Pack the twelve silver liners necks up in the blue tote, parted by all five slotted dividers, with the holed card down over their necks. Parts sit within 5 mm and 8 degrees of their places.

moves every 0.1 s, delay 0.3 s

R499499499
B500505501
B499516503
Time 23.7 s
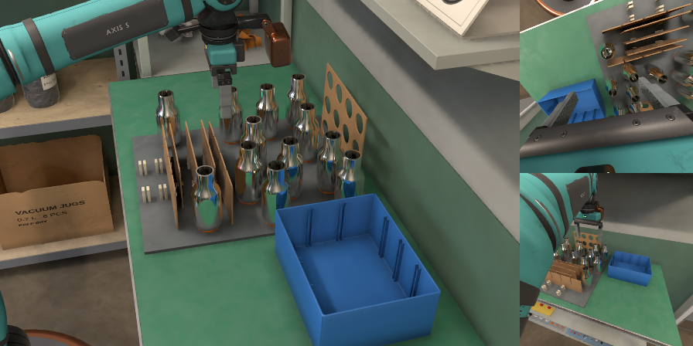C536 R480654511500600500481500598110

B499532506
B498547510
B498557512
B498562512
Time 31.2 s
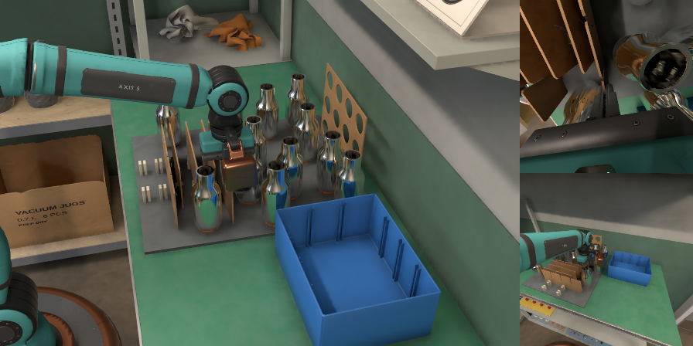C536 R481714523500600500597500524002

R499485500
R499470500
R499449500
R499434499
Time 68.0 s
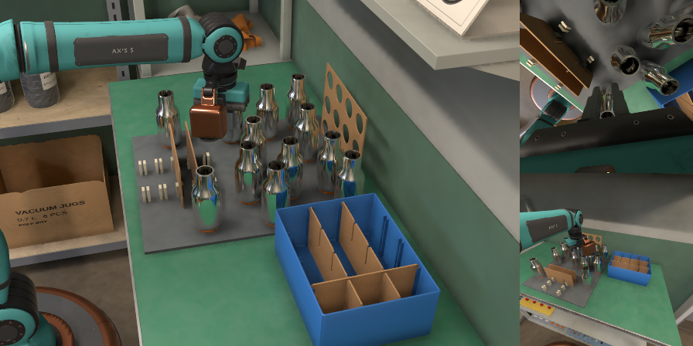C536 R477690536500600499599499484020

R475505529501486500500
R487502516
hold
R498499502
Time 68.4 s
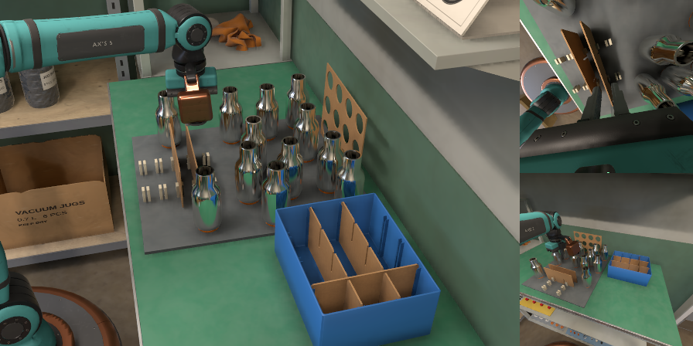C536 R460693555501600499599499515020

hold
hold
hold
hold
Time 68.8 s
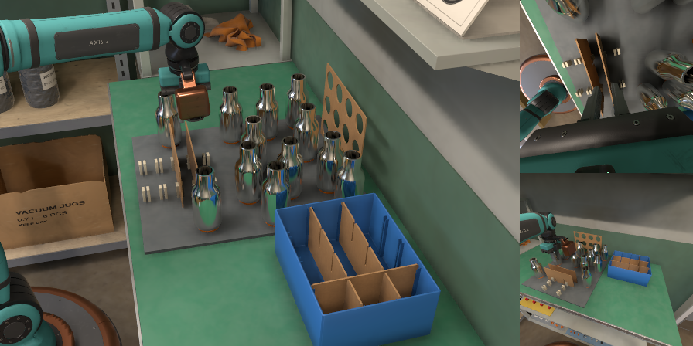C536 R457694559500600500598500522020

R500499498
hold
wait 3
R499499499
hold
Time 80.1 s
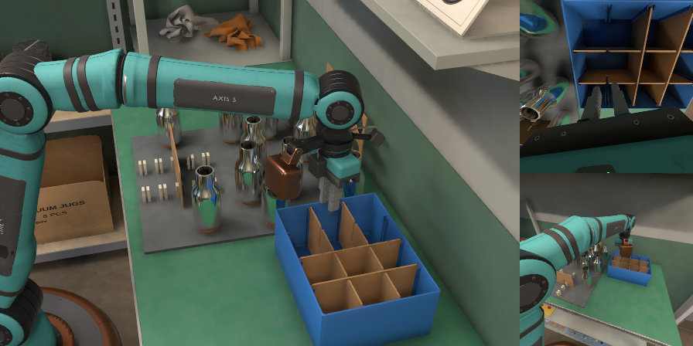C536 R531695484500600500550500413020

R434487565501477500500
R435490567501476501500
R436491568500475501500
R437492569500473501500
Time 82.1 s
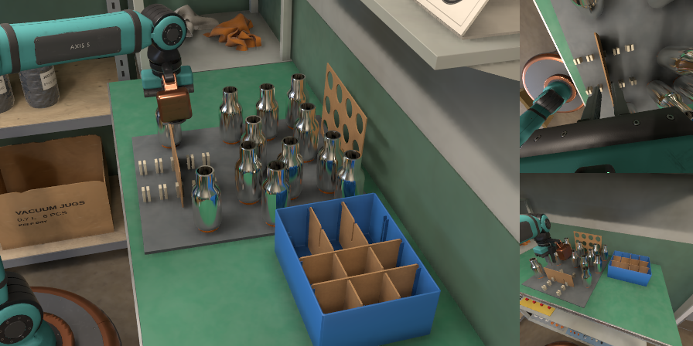C536 R448694557500600500598500521020

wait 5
R500499498
hold
hold
hold
hold
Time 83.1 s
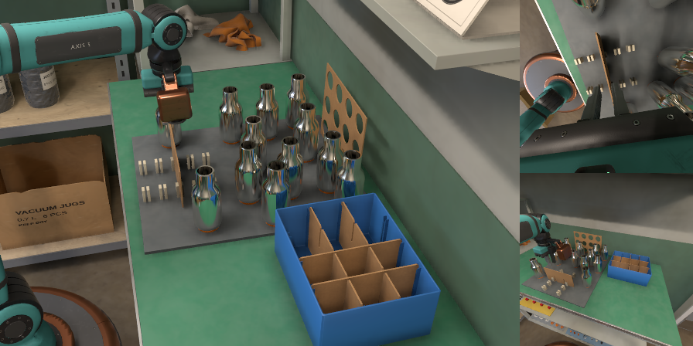C536 R447694557500600500598500522020

R499513499
R499527499
R500542499
R500549498
R500545499
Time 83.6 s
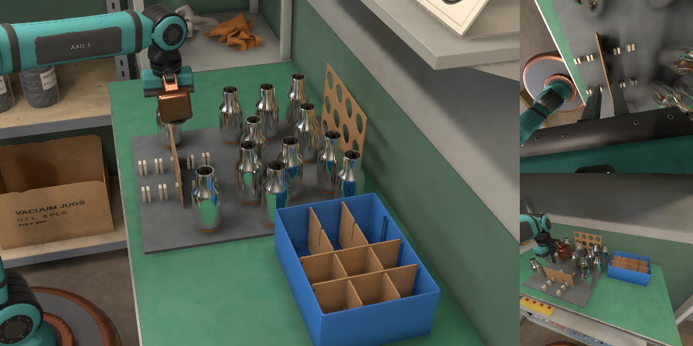C536 R448694556500600500598500522020

R499536499
R499522499
hold
R499503499
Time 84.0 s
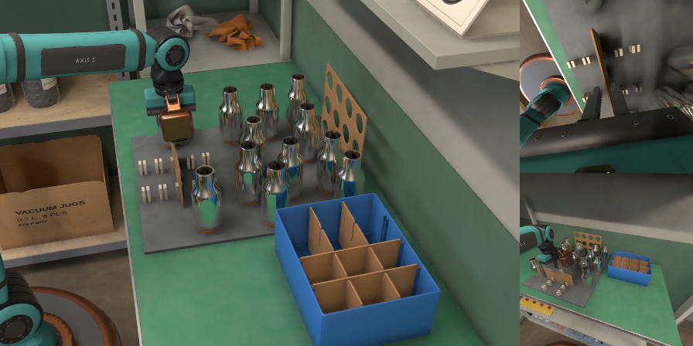C536 R448708556499600500598501522020

hold
R499499500500500499480
hold
hold
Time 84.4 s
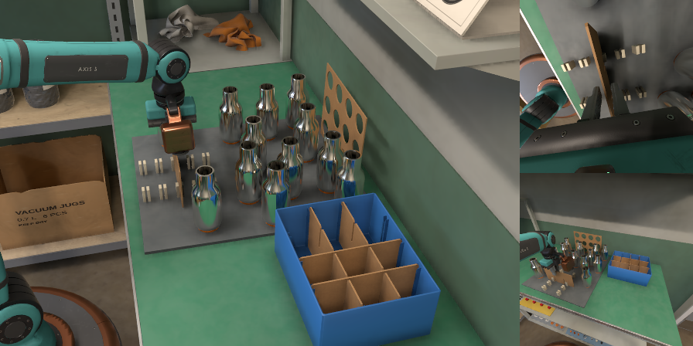C536 R448714556500600500598500522020

hold
hold
hold
R499485499
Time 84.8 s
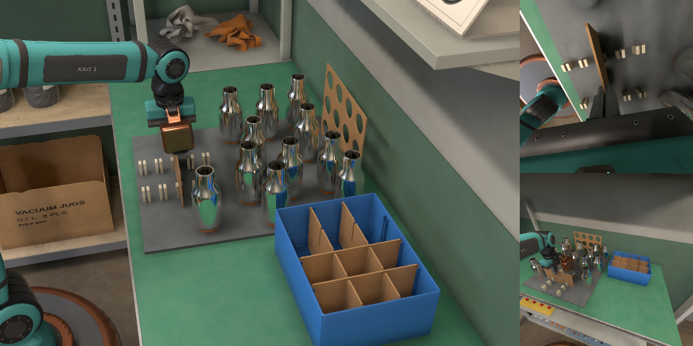C536 R448714556500600500598500522002

R499470499
R499449499
R499435499
R499426500
R499422500
R500423499
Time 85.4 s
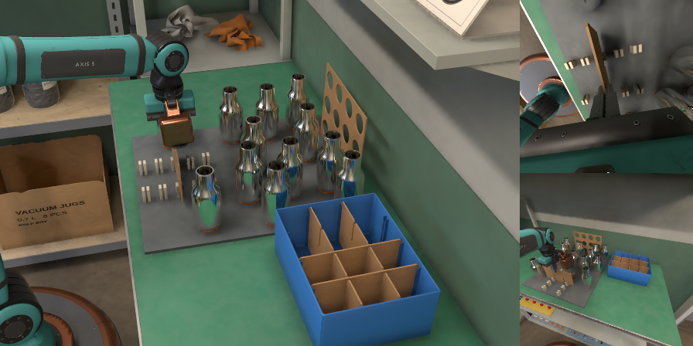C536 R448707556501600500598500522002

R502427497500502501500
R515439489500509501500
R531451480500517500500
R548461469499526500500
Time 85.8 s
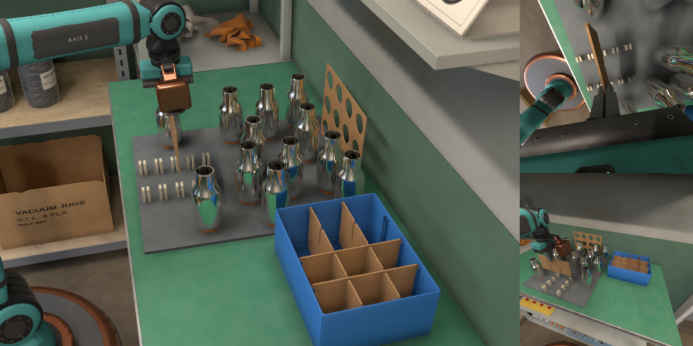C536 R448685556501600500598499522002

R561467461499533500500
R568473455499537500500
R572481452499538500500
R574492449498538500500
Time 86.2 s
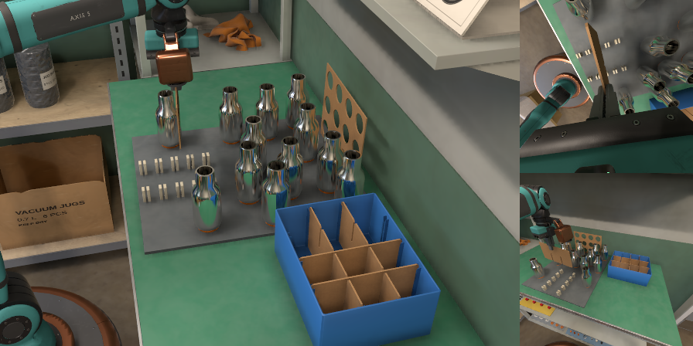C536 R455669552500600500600500509002

R575501448498536500500
R575509448498534500500
R576514448499530500500
R576514448499526500500
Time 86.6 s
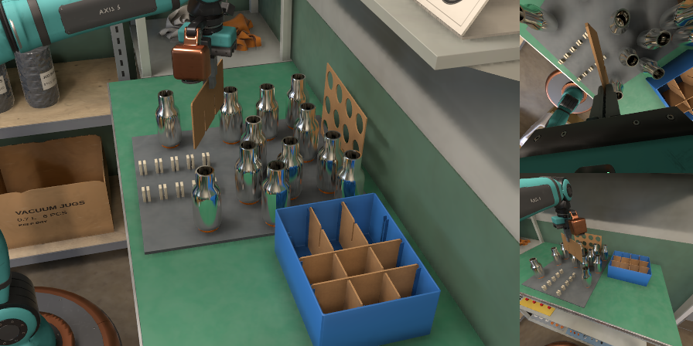C536 R475662539499600499596501471002

R577513448499523500500
R576512446499522500500
R574514444499523500500
R569519441499526500500
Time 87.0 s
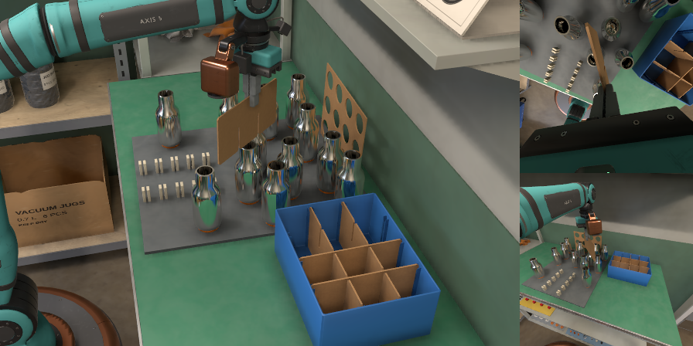C536 R498665524498600499581501442002

R564524439499529500500
R558529438499532500500
R552531440499533500500
R542529449499529500500
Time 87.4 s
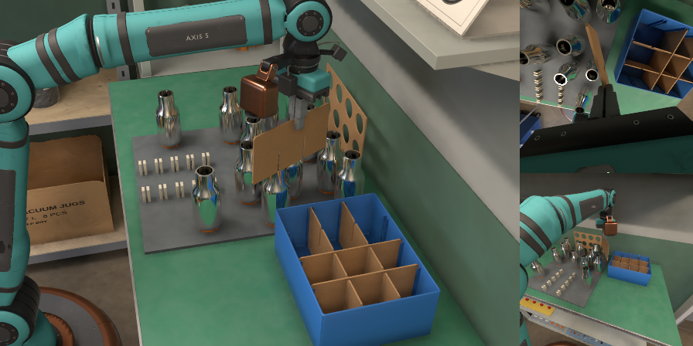C536 R520669507497600499566501424002

R531523460499523500500
R518514475499514500500
hold
hold
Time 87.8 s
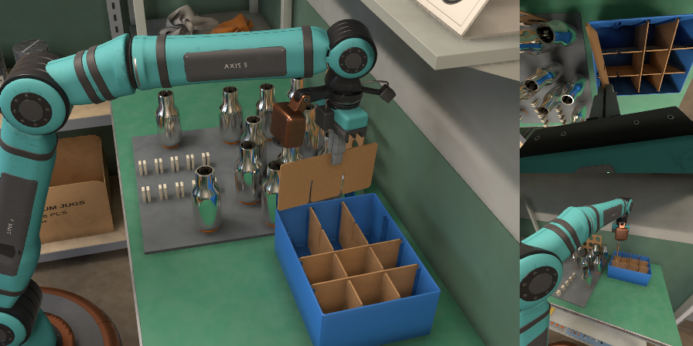C536 R537678489496600499537501407002

hold
hold
hold
hold
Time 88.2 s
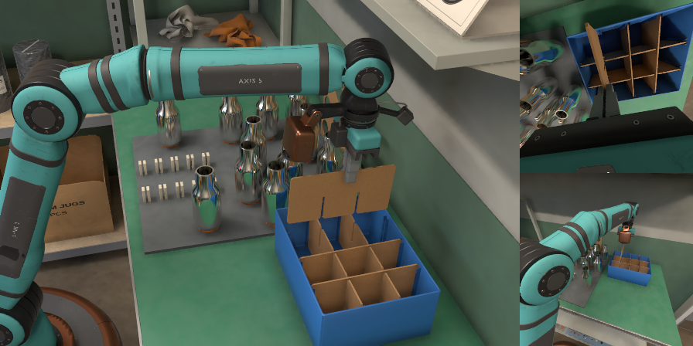C536 R542681483496600499526500403002

R499499502
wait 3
R499498501
hold
hold
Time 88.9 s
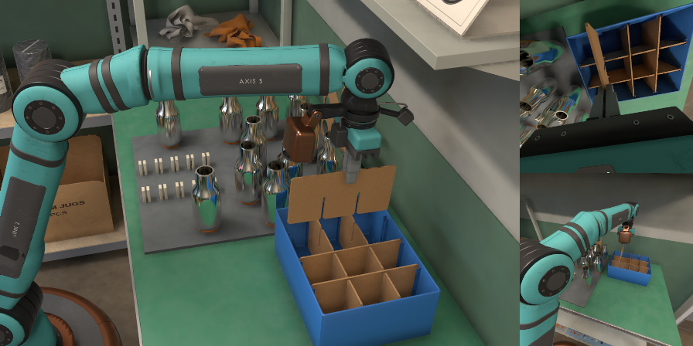C536 R542682483496600499526500403002

R498502501
R497505501
R498511501
R499514501
R501515502
R502514502
R501511502500501499500
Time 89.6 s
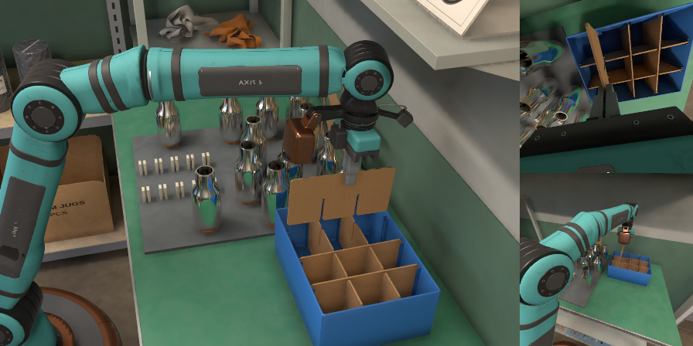C536 R541683483496600499526500403002

R500510501500501498500
R497512500501500496500
R495515500501500496500
R496513500
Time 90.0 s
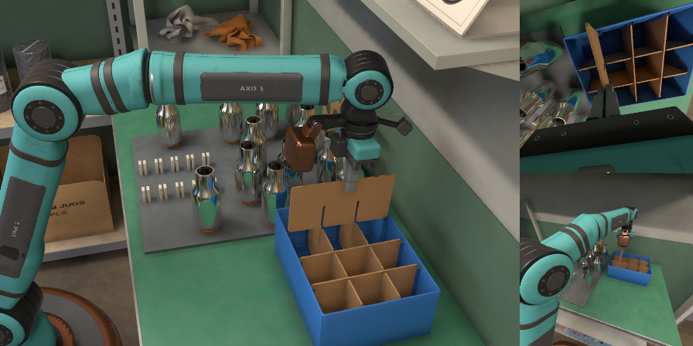C536 R542688484496600499526500403002

R497508500
hold
hold
hold
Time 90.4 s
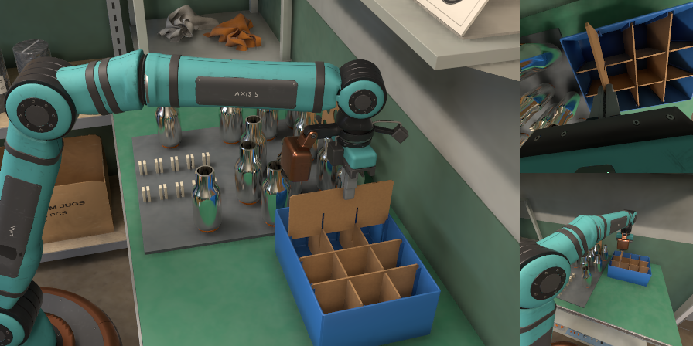C536 R542692484499600500525500403002

hold
R498510501
R498522501
R499537501
R499545501
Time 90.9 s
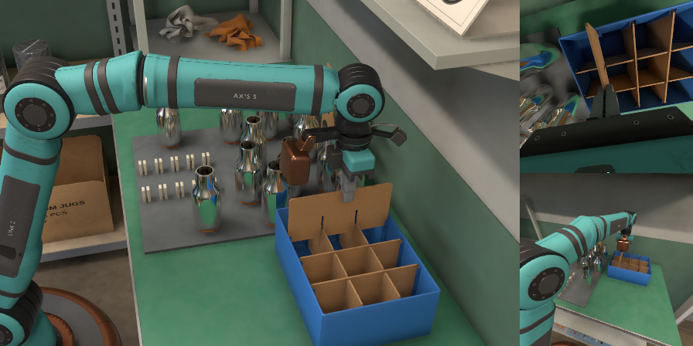C536 R541693484500600500525500403002

R499545501
R499539501
R498529500
R498521500
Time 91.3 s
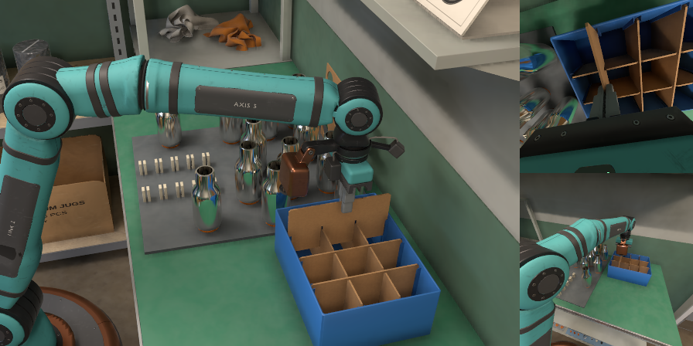C536 R541702484500600500525500403002

R498513500
R498506501500500500512
hold
R499499501
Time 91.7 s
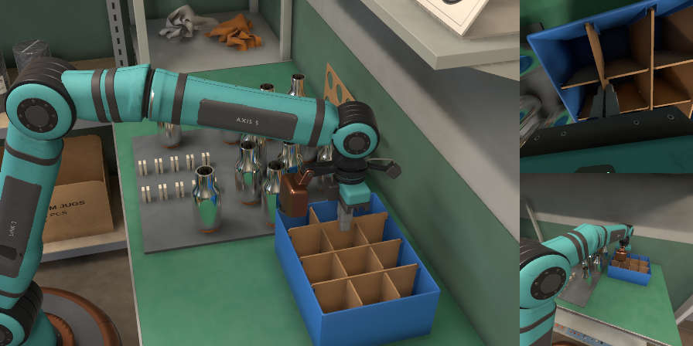C536 R541713484500600500525500403002

hold
hold
hold
R499484500
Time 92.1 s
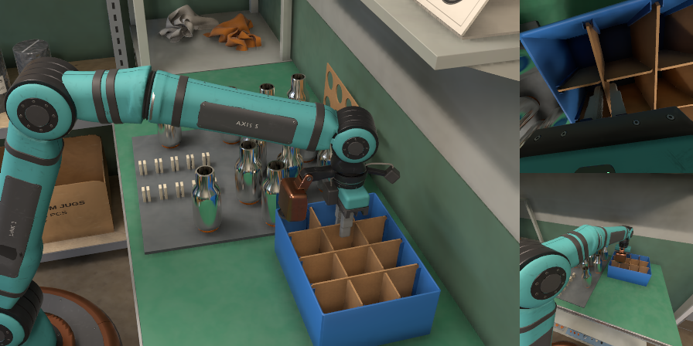C536 R541715484499600500525500403014

R499470500500498499500
R498462501500491499500
R497463502500481500540
R497470504500472500500
R496477504500465500500
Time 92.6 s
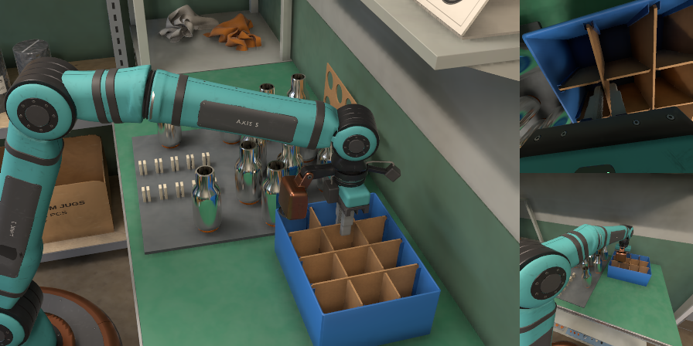C536 R541712484500600500526500403014

R495481505500462500500
R494483505500460500500
R494485506500459500500
R494486506500459500500
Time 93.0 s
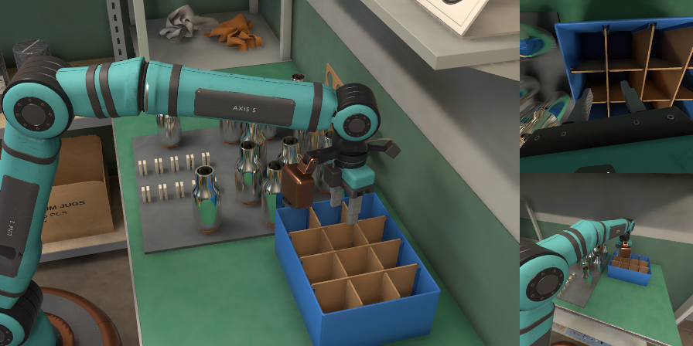C536 R541702484500600500547500412054

R493487506500459500500
R493487506500460500500
R493488507500460499500
R493488507500460499500
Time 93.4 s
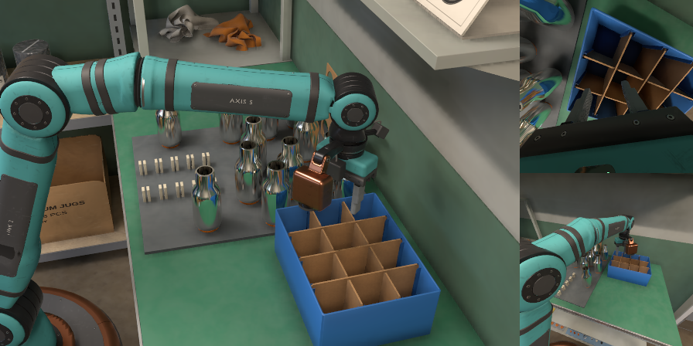C536 R539698486500600500579501439054

R492488508500459499500
R491488508499459500500
R491489508499459500500
R490490509500460500500
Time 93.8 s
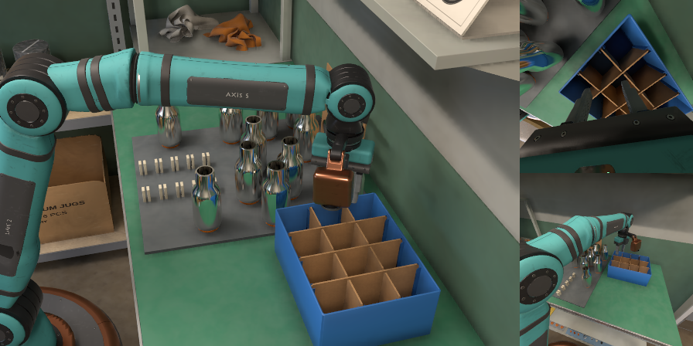C536 R538695487500600500597500477054

R490490509500460500500
R489490510500460500500
R488490511500459500500
R487491512500459500500
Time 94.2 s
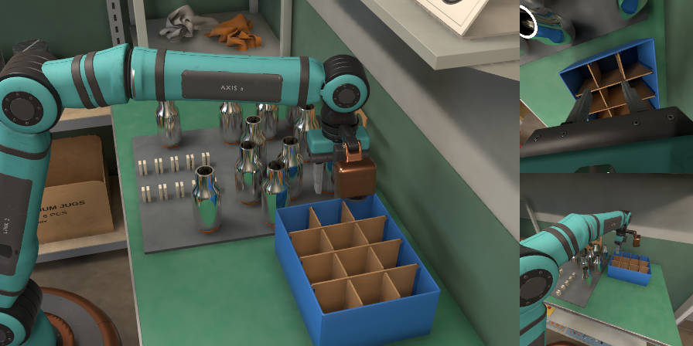C536 R535692490500600499598500519054

R487491513500459500500
R487492513500459500500
R486493513500460500500
R486494513500460500500
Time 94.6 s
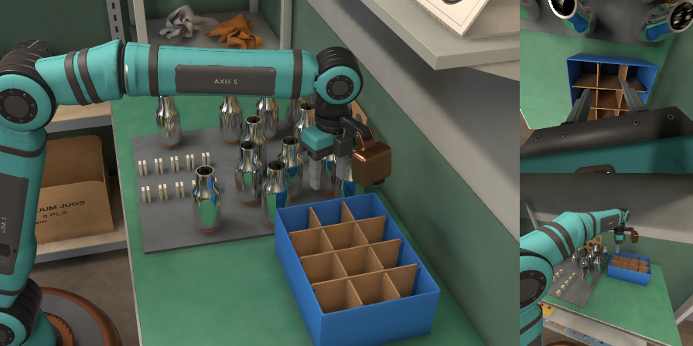C536 R532689493500600499581501558054

R485494513501460500500
R485494514501459500500
R486495514501459500500
R486496514500459500500
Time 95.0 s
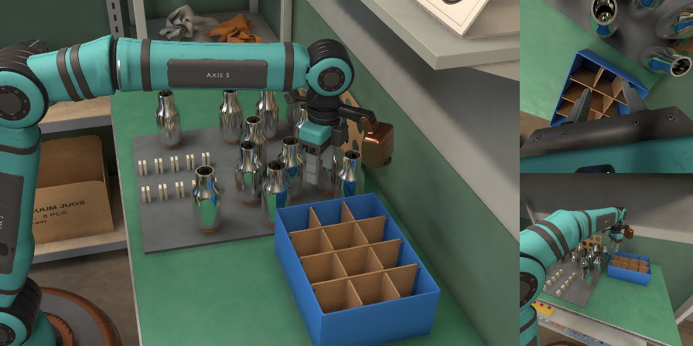C536 R529688496500600499555501584054

R486497513500460500500
R486497513500460500500
R486498513500460500500
R487498513500459500500
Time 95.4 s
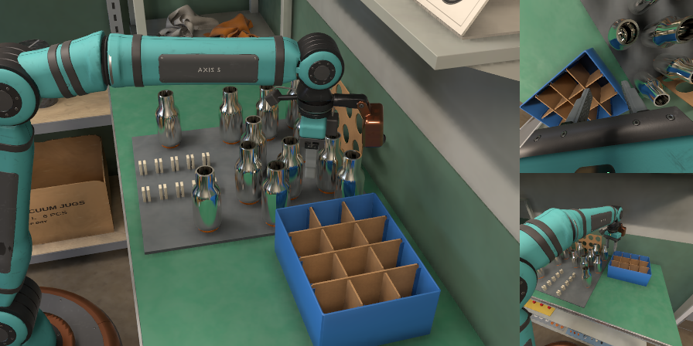C536 R525686501500600500510500600054

R487499512500459500500
R487499512501459500500
R487500512501460500500
R487499512501460500500
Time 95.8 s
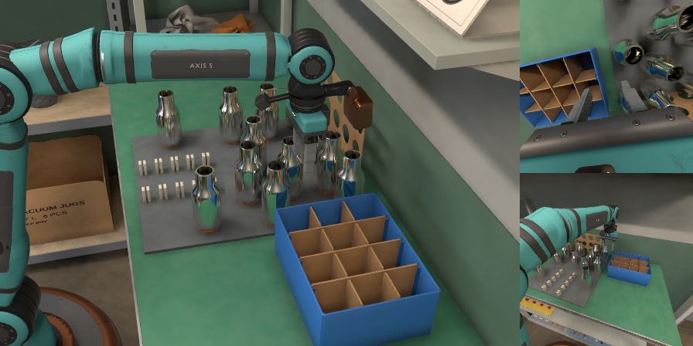C536 R521686505500600499468501595054

R487500512500460500500
R487500512500459500500
R487501512500459500500
R487501512500459500500
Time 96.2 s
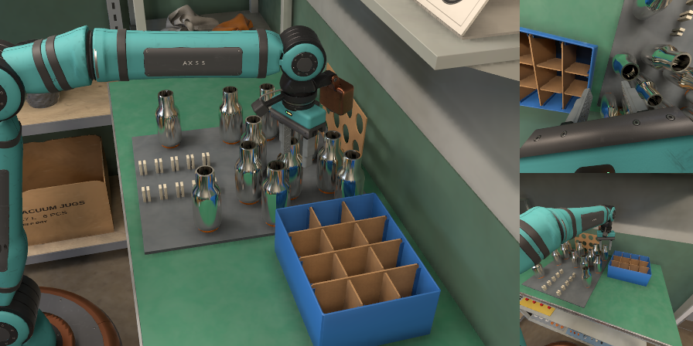C536 R517686508500600500432500573054

R487501512500460500500
R487501512500460500500
R487501512500460500500
R488501511500462501500
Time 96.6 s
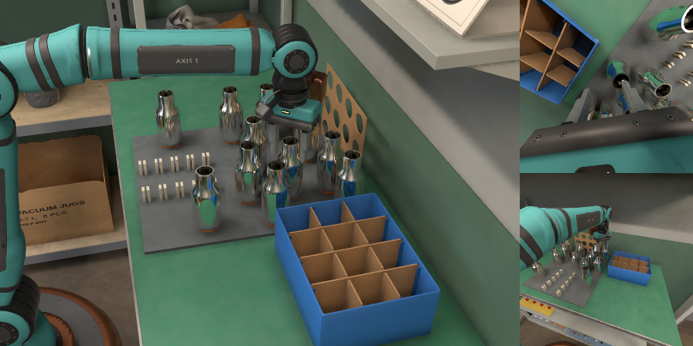C536 R514687512500600500408501538054

R490501510500467501500
R492500508500475500500
R494500505500484500500
hold
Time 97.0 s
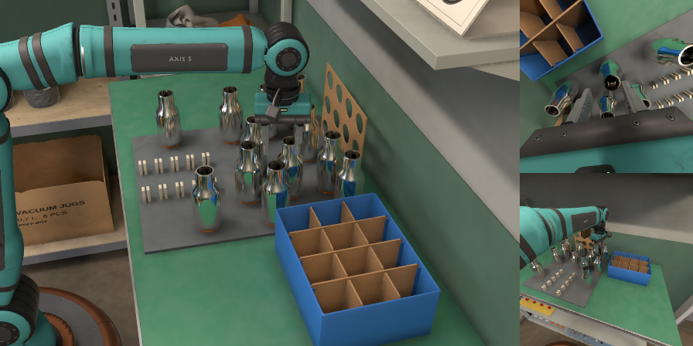C536 R510687515501600500400501497054

hold
hold
hold
hold
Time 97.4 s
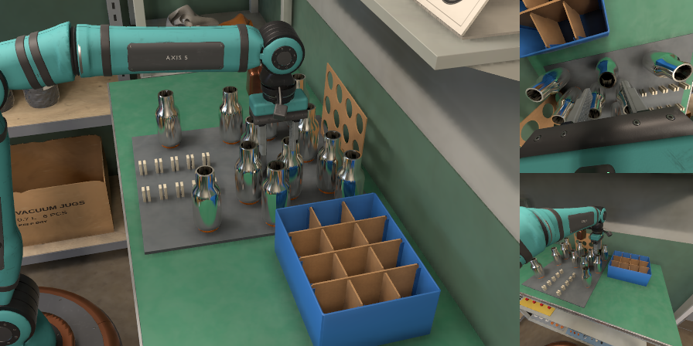C536 R508688517500600500403500475054

hold
hold
R499499499
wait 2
R499509499
R499519498
R499530498
R500534498
R499532499
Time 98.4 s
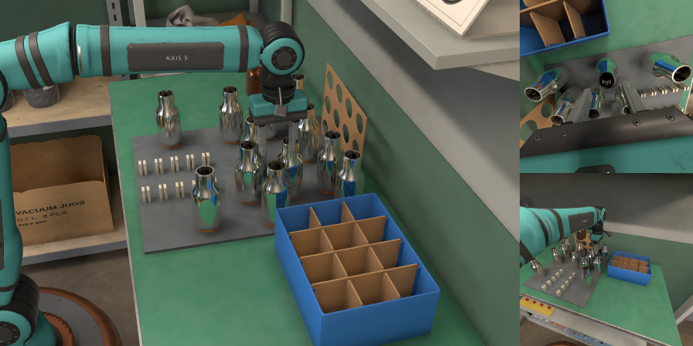C536 R508688517500600500403500474054

R499526499
R499516499
hold
R499502500
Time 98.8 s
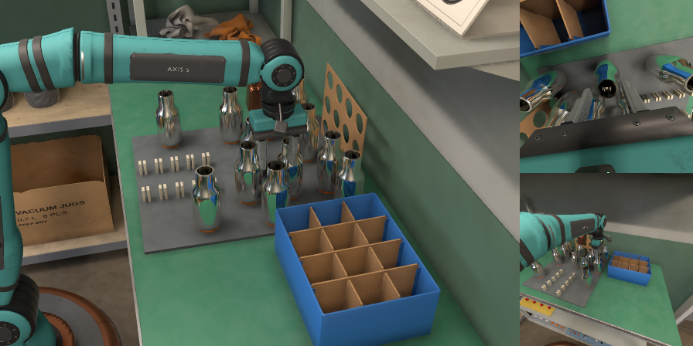C536 R508698516500600500403500474054

hold
R499499500500500500476
R499499500
hold
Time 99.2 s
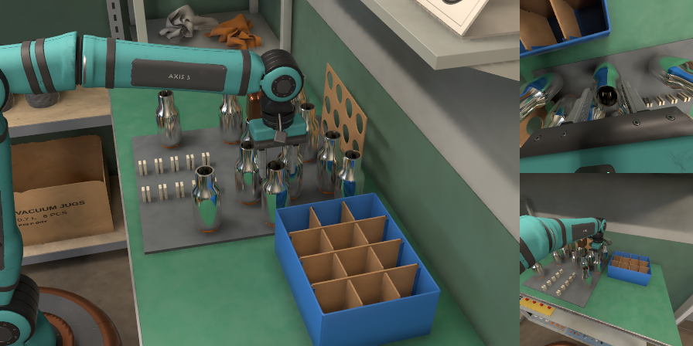C536 R508702516500600500403500474054

hold
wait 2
R499485500
R499470500
R499449500
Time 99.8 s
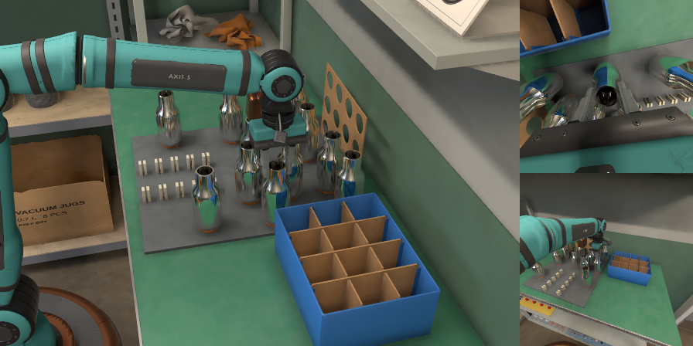C536 R508702516500600500403500474040

R499434500
R499425500
R499421500
R499423500
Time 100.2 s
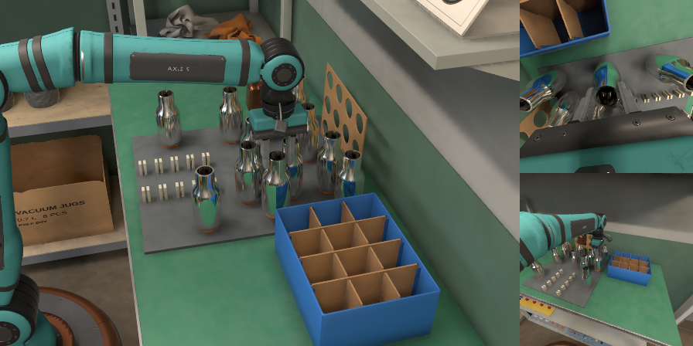C536 R508694516500600500403500474040

R499428499
R501439496
R505451492
R513463483
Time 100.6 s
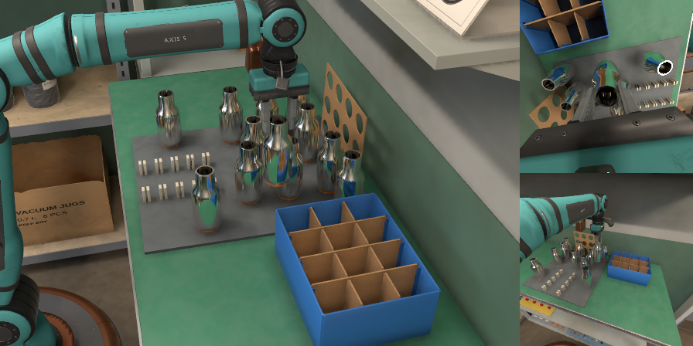C536 R508671516500600500403500474040

R522472473
R533481459
R543489446
R551498437
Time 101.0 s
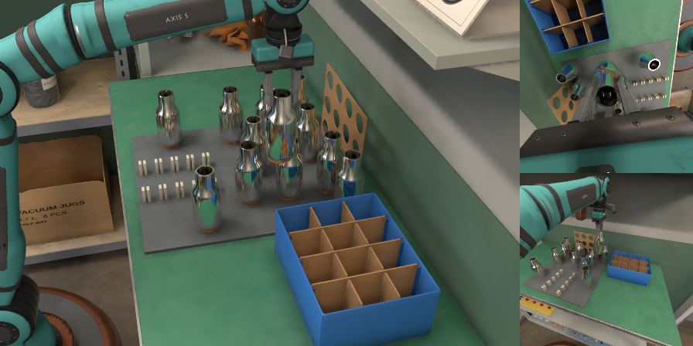C536 R511656514500600500403500474040

R555504431
R556510430
R556514429
R556519430
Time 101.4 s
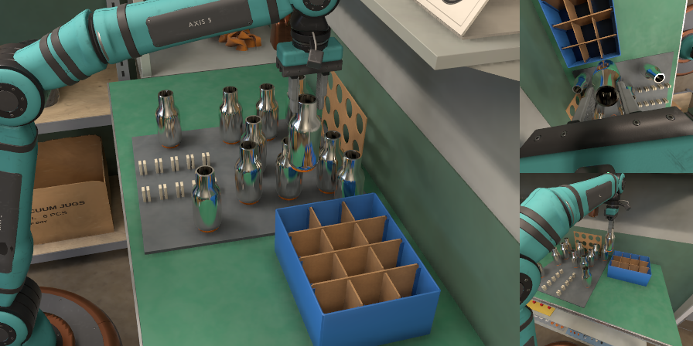C536 R523653499500600500403500474040

R556523431
R555526431
R555528432
R553527433
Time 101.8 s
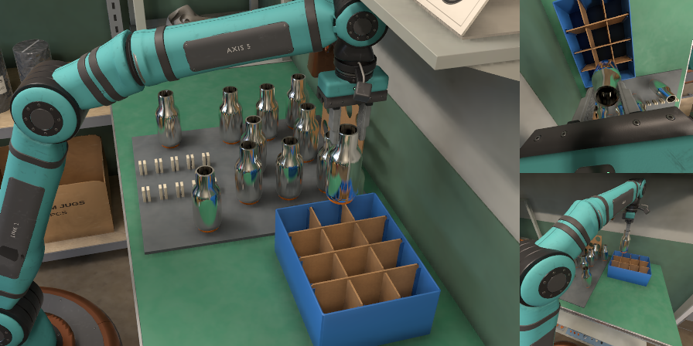C536 R540657477500600500403500474040

R551526437
R542522447
R532517460
R519510476
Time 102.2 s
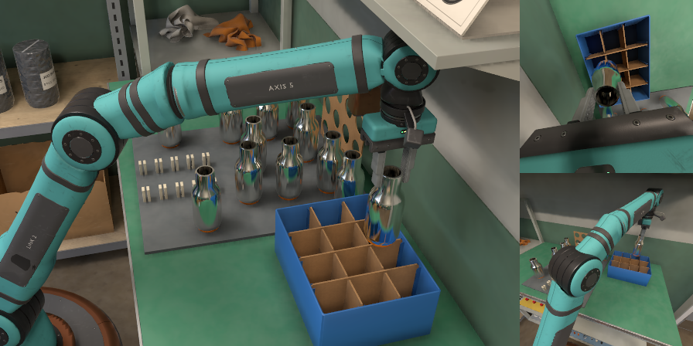C536 R557666457500600500403500474040

R509504488
hold
hold
hold
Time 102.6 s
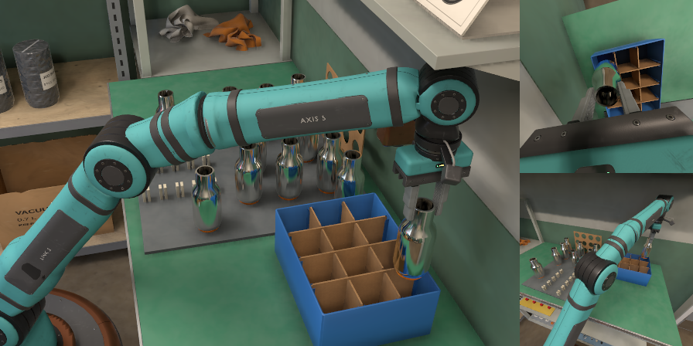C536 R567671444500600500403500474040

hold
hold
hold
R498498502
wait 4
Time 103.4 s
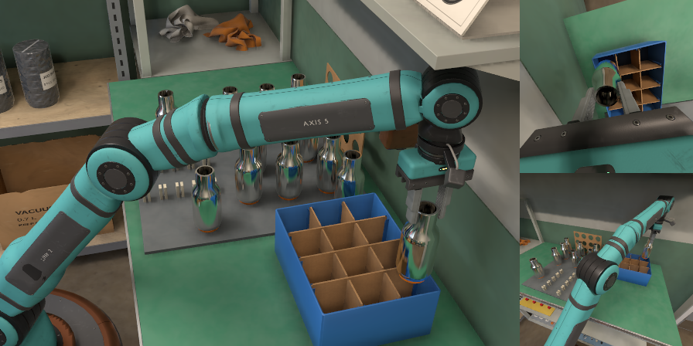C536 R568672444500600500403500475040

R499510500
R499524500
R499546500
R498561500
R498568501
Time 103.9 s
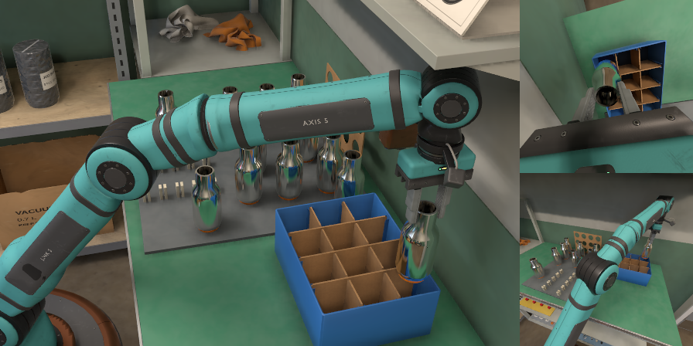C536 R568672444500600500403500474040

R498564501
R498551501
R498537501
R498521501
